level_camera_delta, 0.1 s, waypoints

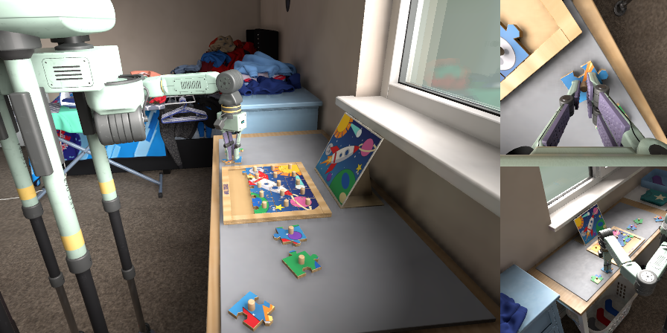R -68 414 1040, 0 100 0, -86 0 52, 9. Base. Camera 452, -1 41 91, 100 3 0

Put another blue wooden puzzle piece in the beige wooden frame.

R501474491500481500498 B500500500
